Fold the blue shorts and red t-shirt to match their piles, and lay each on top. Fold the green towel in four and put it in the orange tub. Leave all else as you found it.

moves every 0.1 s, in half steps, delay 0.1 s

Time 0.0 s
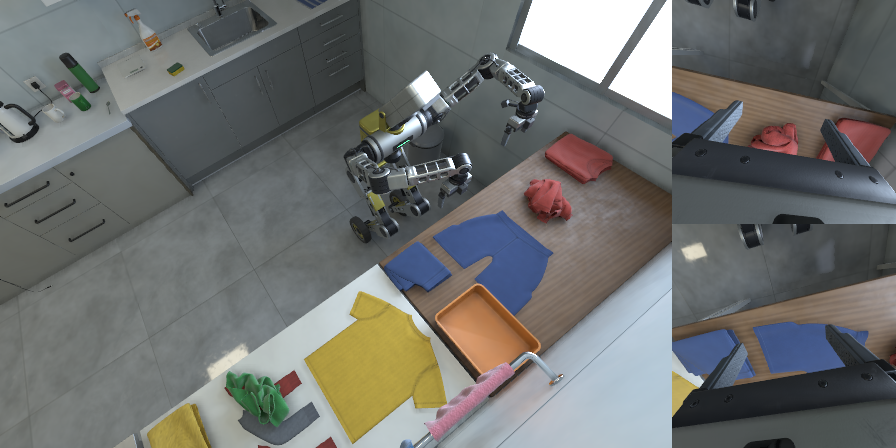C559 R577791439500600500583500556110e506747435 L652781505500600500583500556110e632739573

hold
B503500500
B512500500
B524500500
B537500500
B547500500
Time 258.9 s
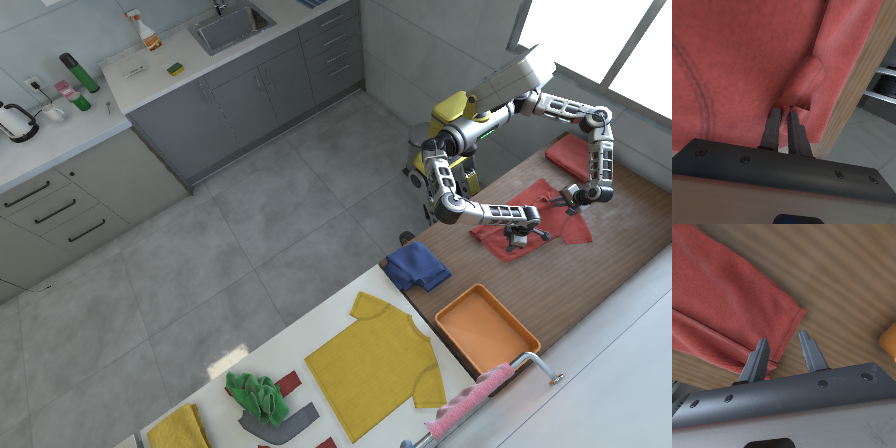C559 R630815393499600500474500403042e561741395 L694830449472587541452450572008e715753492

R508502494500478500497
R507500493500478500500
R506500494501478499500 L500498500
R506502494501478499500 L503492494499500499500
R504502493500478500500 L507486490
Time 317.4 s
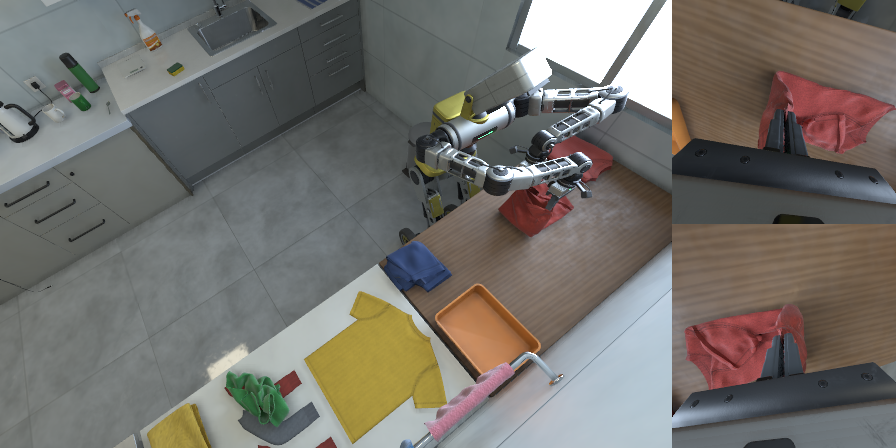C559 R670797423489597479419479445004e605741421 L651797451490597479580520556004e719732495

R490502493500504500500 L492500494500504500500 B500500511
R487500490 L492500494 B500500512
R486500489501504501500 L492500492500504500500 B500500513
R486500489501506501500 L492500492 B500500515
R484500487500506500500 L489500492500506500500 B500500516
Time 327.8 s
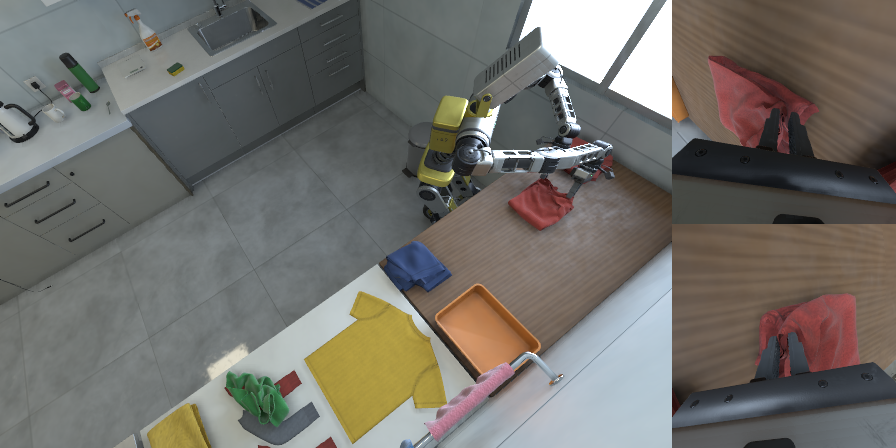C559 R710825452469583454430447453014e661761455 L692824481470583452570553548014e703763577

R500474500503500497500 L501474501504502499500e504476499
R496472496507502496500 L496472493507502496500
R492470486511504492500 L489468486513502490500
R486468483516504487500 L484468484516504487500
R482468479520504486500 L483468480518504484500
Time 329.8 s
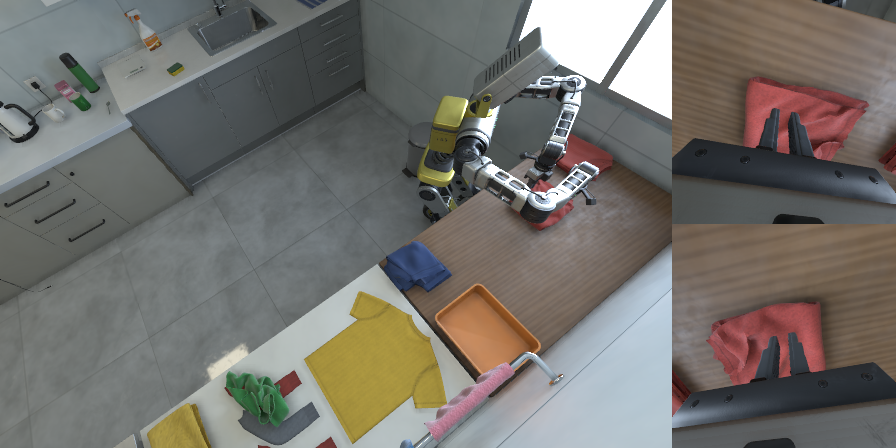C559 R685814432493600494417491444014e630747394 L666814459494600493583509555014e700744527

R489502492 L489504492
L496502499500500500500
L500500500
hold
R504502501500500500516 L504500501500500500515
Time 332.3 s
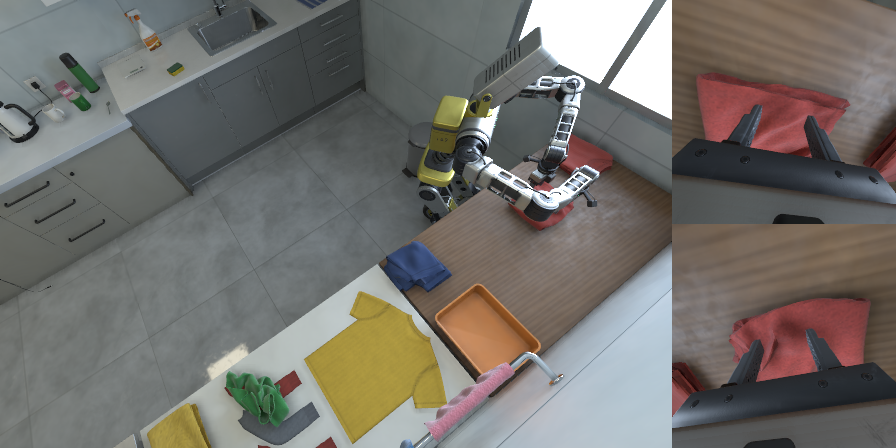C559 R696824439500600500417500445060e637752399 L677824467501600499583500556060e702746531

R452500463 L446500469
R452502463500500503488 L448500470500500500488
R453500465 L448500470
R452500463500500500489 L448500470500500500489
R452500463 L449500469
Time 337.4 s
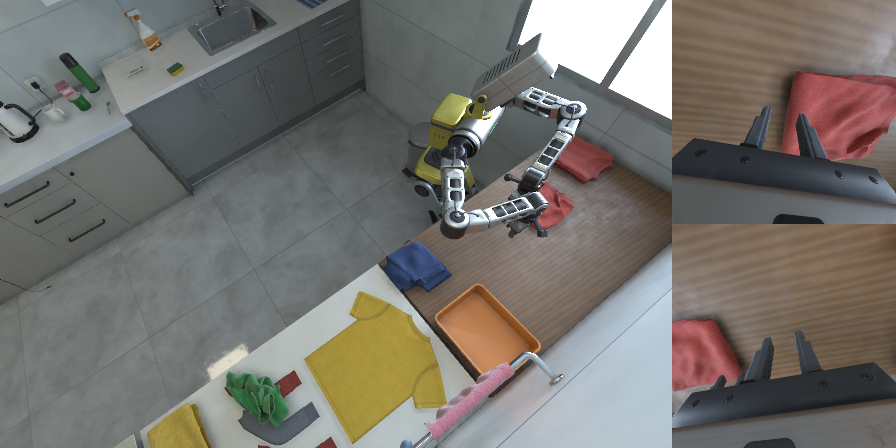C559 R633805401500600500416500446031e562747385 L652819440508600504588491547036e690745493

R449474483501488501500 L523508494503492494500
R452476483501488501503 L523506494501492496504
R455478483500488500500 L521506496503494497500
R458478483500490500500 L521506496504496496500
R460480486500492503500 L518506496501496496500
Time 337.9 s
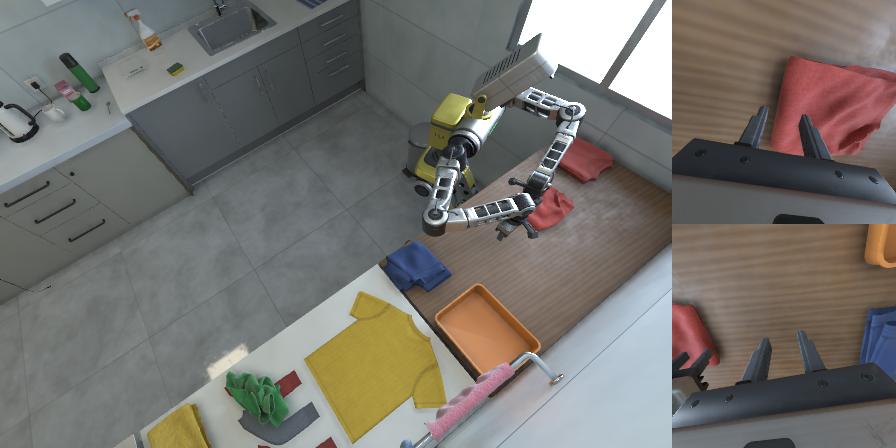C559 R619798396501600500423501436037e547749389 L658821439512599507584486552044e690747492

R466484489499492501503 L516504496501496496504
R475488492500492500500 L513504496501496499500
R480490492 L508502497501496499500
R489494494500498500500
L503500500
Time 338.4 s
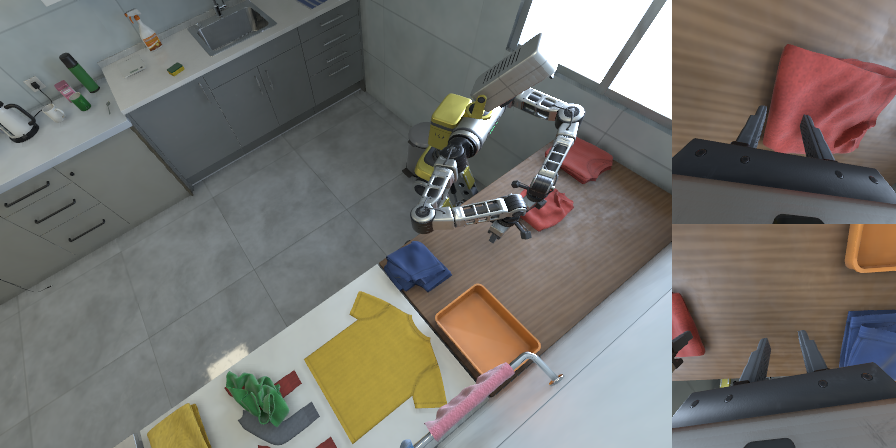C559 R611794393500600500428500431040e539750393 L662823438514599510582483555048e689747492

hold
hold
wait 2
L500508500
L501516499
L500522497e493506493
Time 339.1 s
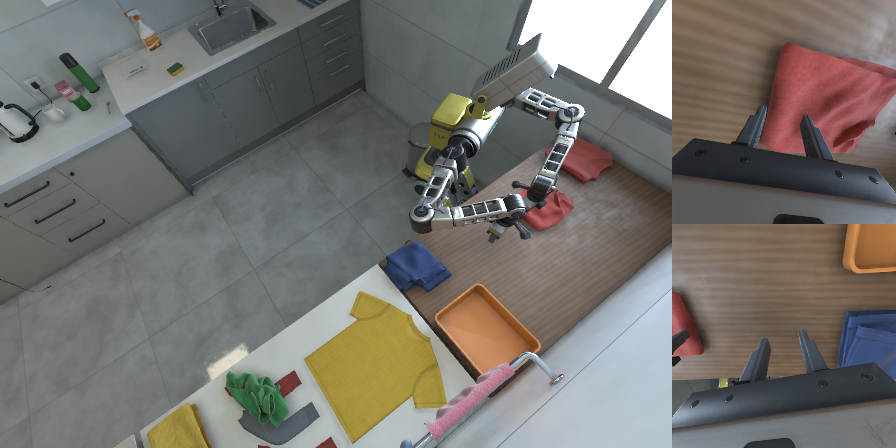C559 R610794393500600500428500431040e539750393 L663823438514598510582483555048e689748492

L499524499
L499526499
L501528499
L503526497
L501524499
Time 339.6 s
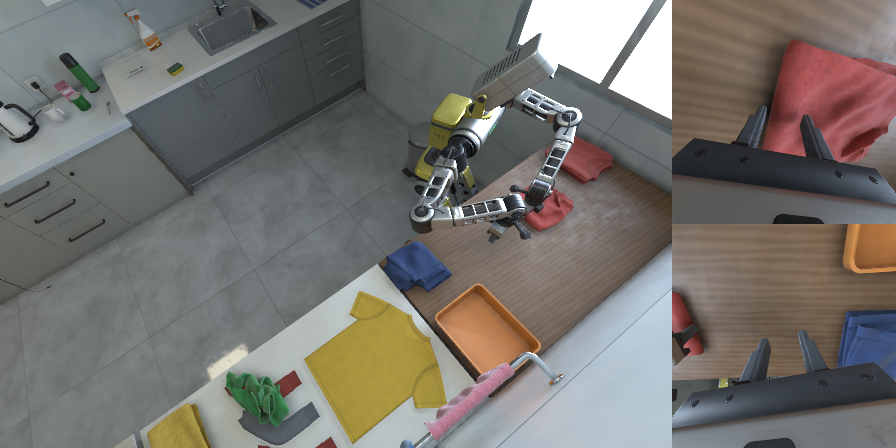C559 R610794393500600500428500431040e539750393 L663829437514598510582483555048e688751491

L501518499
L501514499
hold
hold
hold
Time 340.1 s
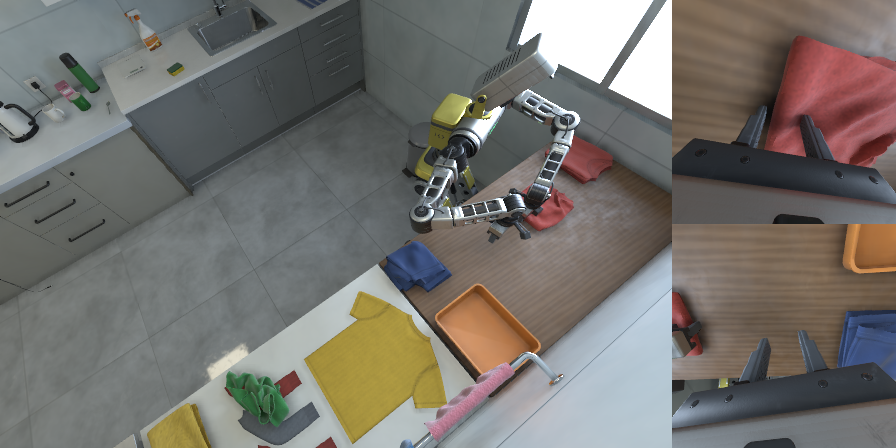C559 R610794393500600500428500431040e539750393 L663834437514598510582483555048e687754490

hold
L500502500
L500506500500502500500
L500508500
L500506500500500500494
L501508501
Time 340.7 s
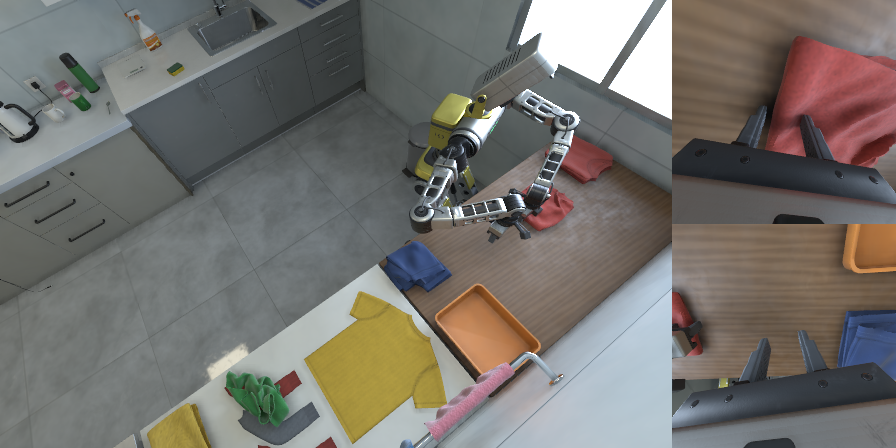C559 R610794393500600500428500431040e539750393 L663835437514598510582483554048e687754490

L504508504500500500492
L506506503
L506504503501500499494
L507506504
L504506504500500500490
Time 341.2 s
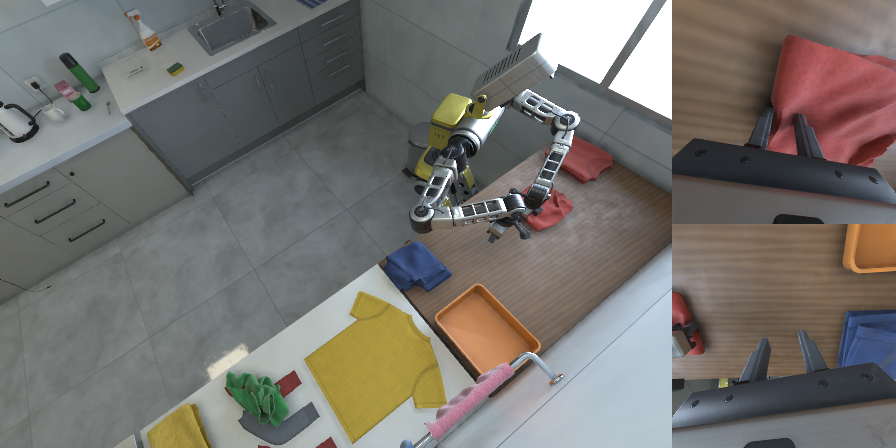C559 R610794393500600500428500431040e539750393 L664835437515598510582482554030e688754491

L504506504500500500490
L503506503500500500496
L506506503
L504506504499498501491
L504506504499498501491
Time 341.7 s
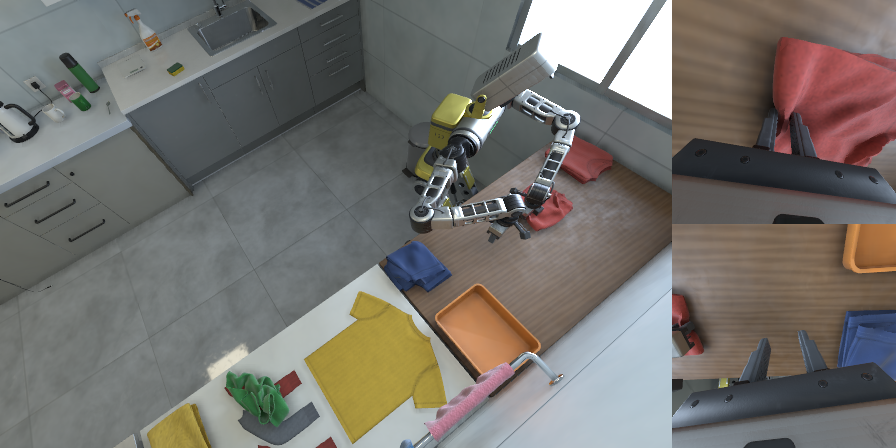C559 R610794393500600500428500431040e539750393 L665835438515598510582482555012e688754491

L504508504501500501496
L504506504
L504506504500500500495
L507506504500500500495
L507504504
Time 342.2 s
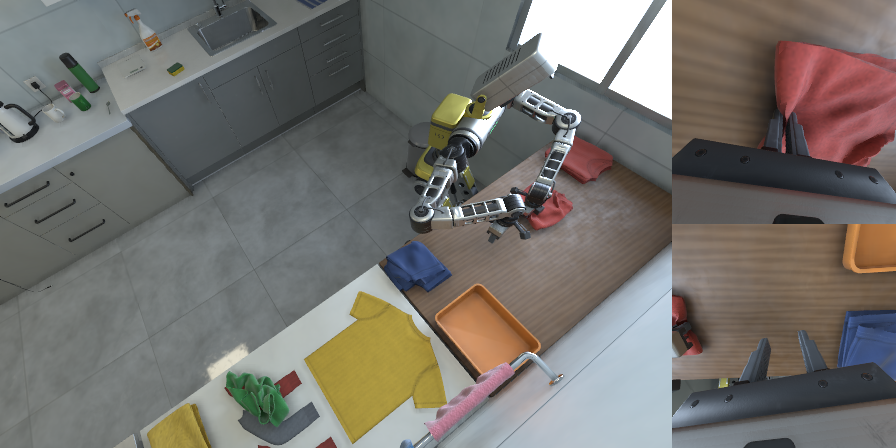C559 R610794393500600500428500431040e539750393 L665835438514599510582483555006e689754492

hold
L503506503
hold
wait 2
L510488507
L516470510499500501500
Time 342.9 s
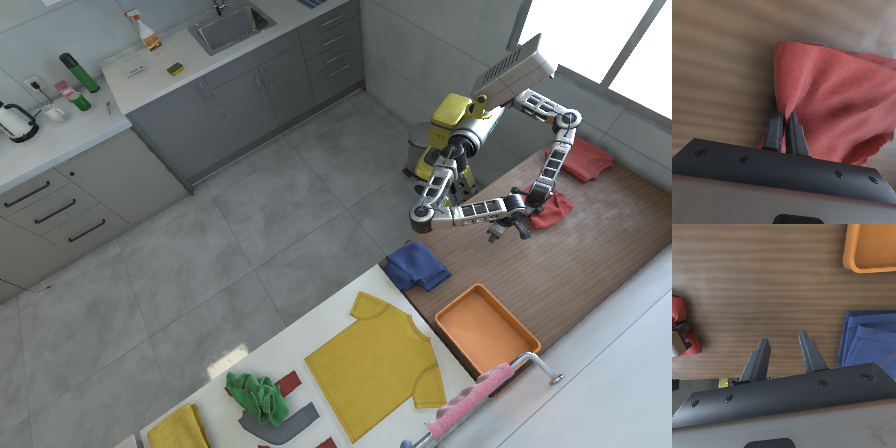C559 R610794393500600500428500431040e539750393 L666834439514598510582483555006e690754492

L520454511
L520444514499500501500
L521436516499500504500
L525434517499500504500
L530430518499500504500e524458535
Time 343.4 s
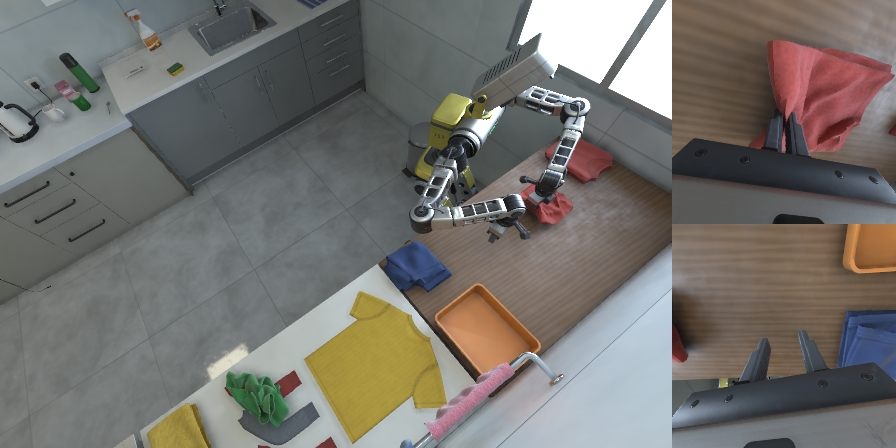C559 R610794393500600500428500431040e539750393 L670822442512599508582485555006e696747498

L533428521497500506500e525456542
L538424527496500507500
L542420528496500507500
L545422528496500507500
L545424528497498506500
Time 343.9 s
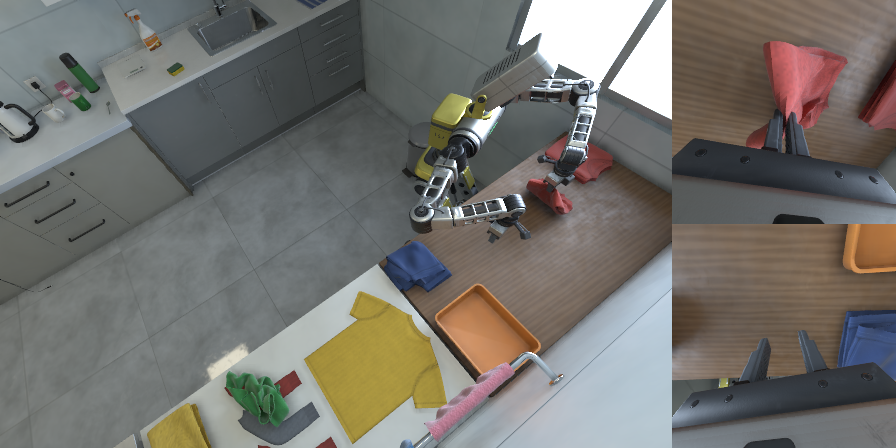C559 R610794393500600500428500431040e539750393 L681800449507600504583492555006e704736511

L545426528497496506500
L545426528497494506500e510466549
L547428530497490506500
L548432528497488503500
L547444527497486503500
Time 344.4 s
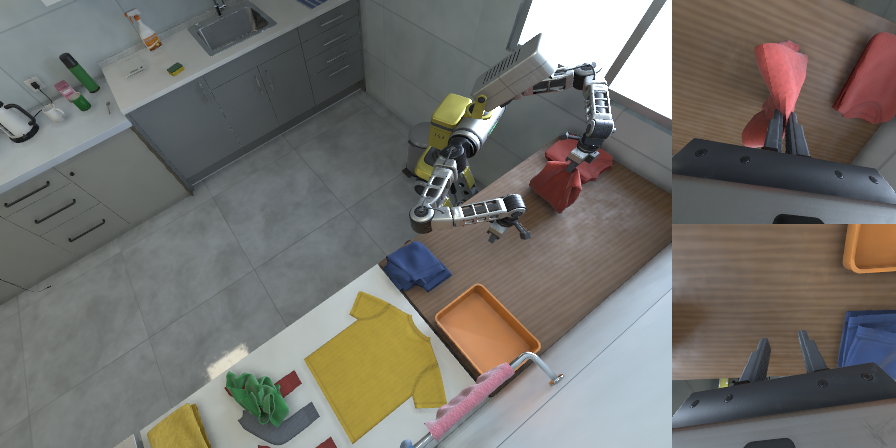C559 R610794393500600500428500431040e539750393 L694780457502600501580498560006e708728526

L545456525499484501500
L544470524499482501500
L542478523499480501500
L541484521499478501500
L540486523499474501500
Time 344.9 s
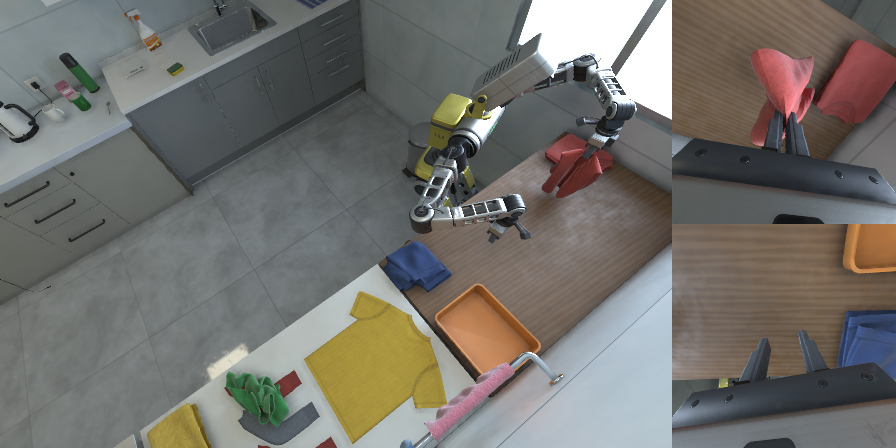C559 R610794393500600500428500431040e539750393 L705771463500600499571500571006e709725535

L540488523499472499500
L541488521497472497500
L540488520497470500500e500492523
L540490520497468500500
L538492518497466497500
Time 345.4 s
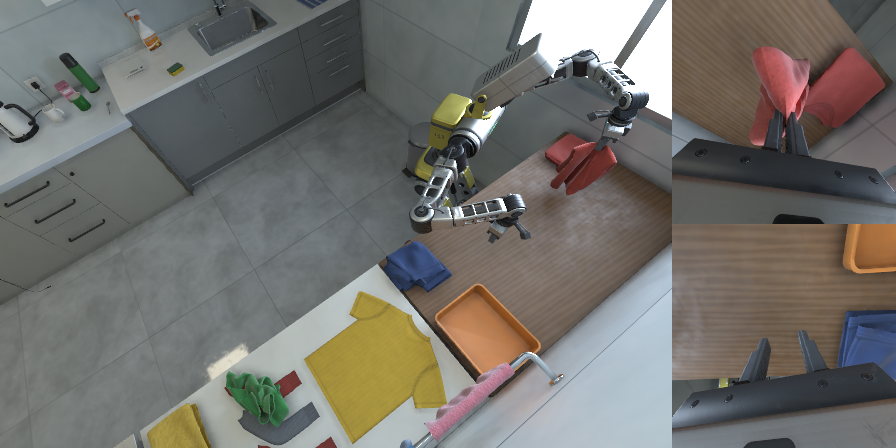C559 R610794393500600500428500431040e539750393 L717767469500600497548502588006e710725541

L538492518497466497500
L538492518496468499500
L538494518496468499500
L535496518496468499500
L535496518497468500500
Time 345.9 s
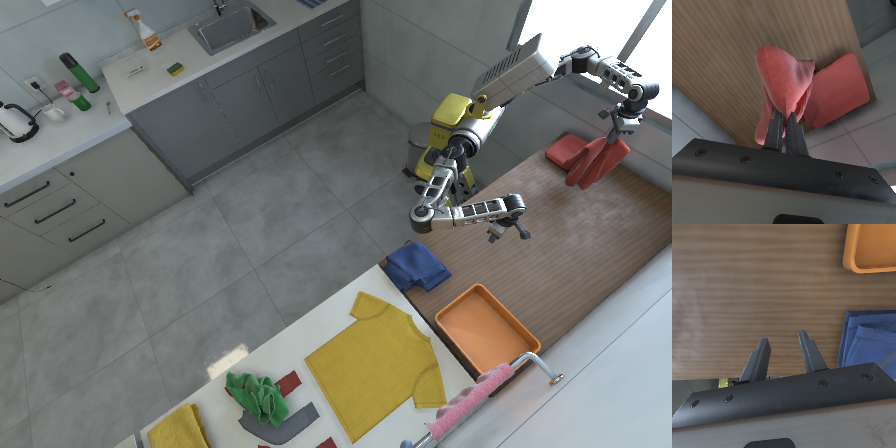C559 R610794393500600500428500431040e539750393 L727765474503600494519505598006e710725546

L537496517497468500500
L537498517496470499500
L537500517496472499500
L537502520497472500500e499498513
L540502520496470501500e499498513
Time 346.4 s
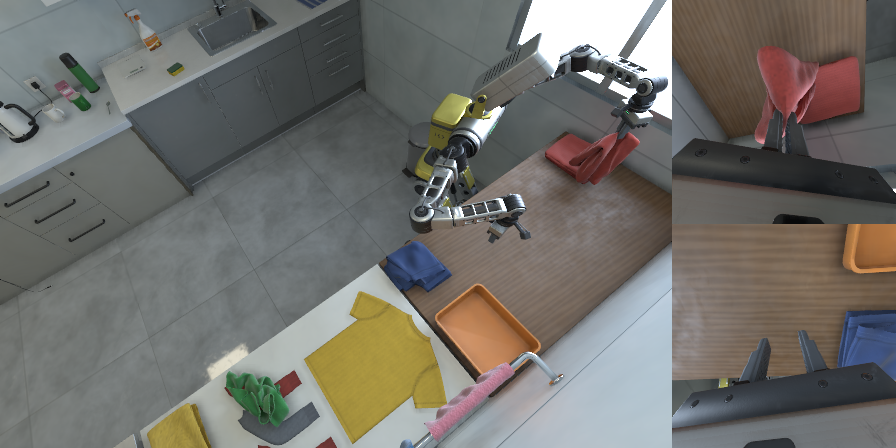C559 R610794393500600500428500431040e539750393 L736764478505600492494508599006e711725550

L541502518494470500500
L541504518493470499500
L538504518494470500500
L538504518494472500500
L535506516494474500500
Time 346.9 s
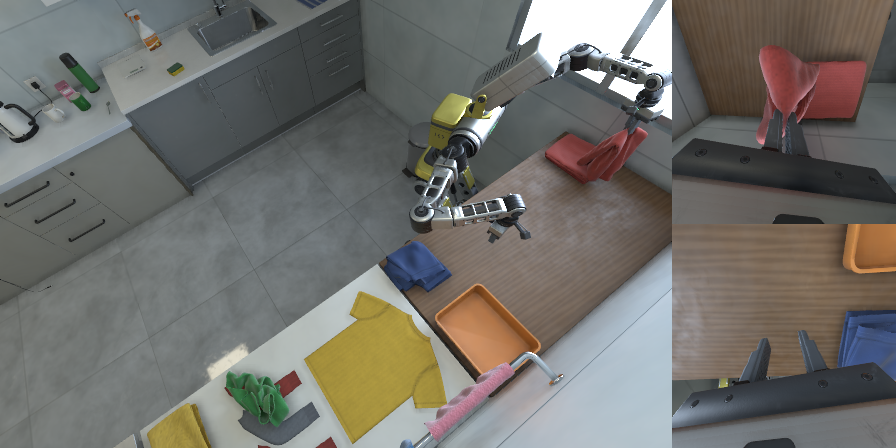C559 R610794393500600500428500431040e539750393 L748766484507599489464513592006e711726553

L533506516494476500500
L530504513494478500500
L524502510494482500500
L517502508497486500500
L510500504
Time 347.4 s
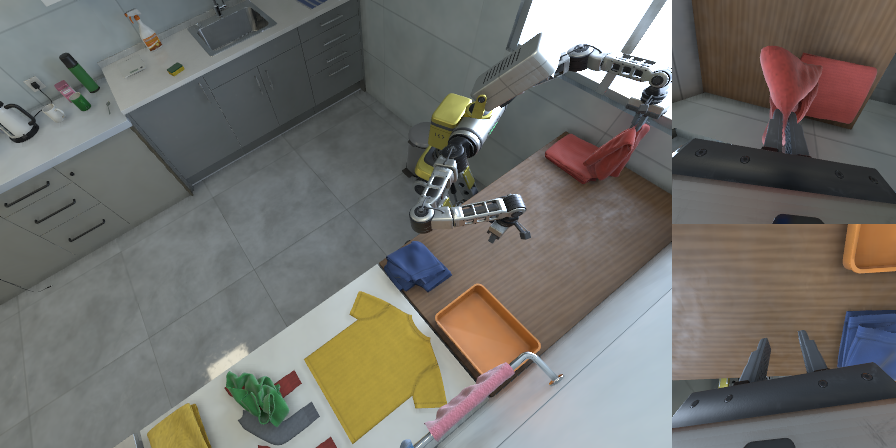C559 R610794393500600500428500431040e539750393 L756767488510598486447517583006e711728554

hold
hold
hold
hold
hold
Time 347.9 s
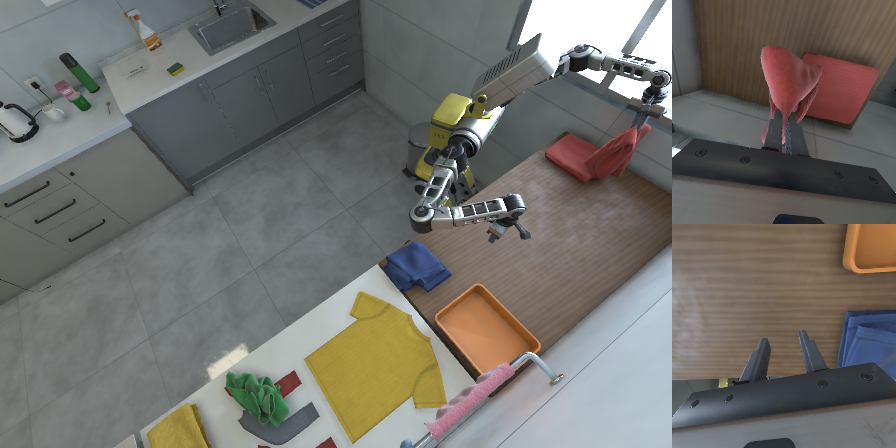C559 R610794393500600500428500431040e539750393 L756767488510599486445517582006e711728554

hold
hold
hold
hold
hold
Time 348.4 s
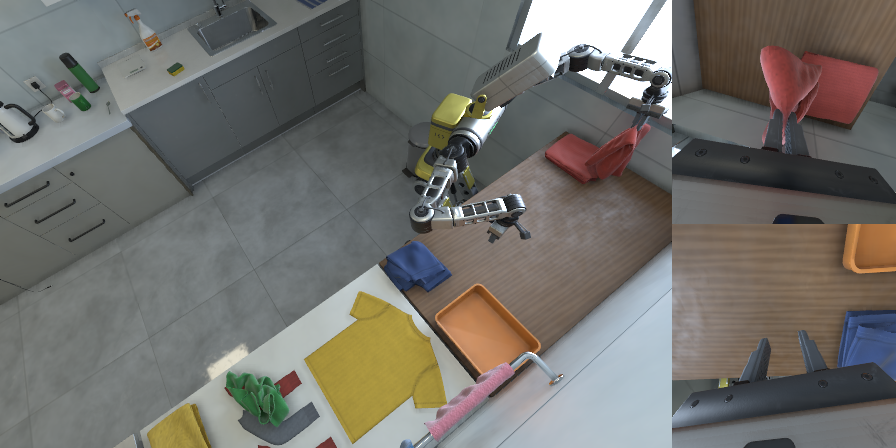C559 R610794393500600500428500431040e539750393 L756767488510599486445517582006e711728554

hold
hold
hold
hold
hold
hold
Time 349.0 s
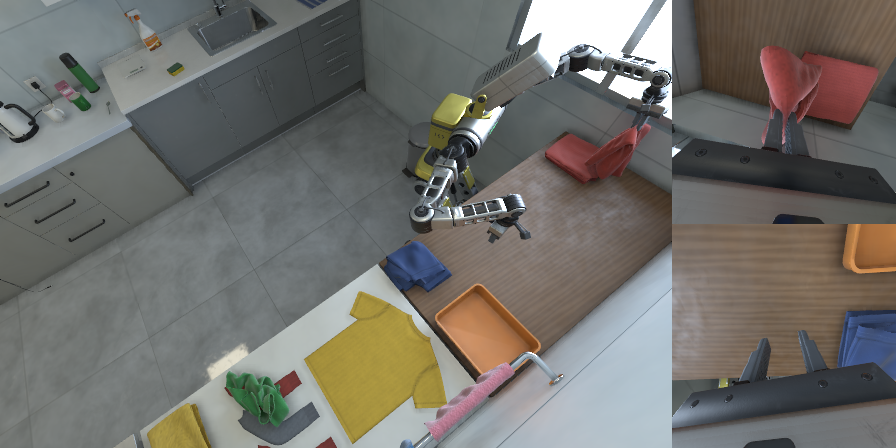C559 R610794393500600500428500431040e539750393 L756767488510599486445517582006e711728554

L503510492496498499500
L507520484492500497500
L508526483489500494500
L506526486489500492500
L499526496489500492500e499510530
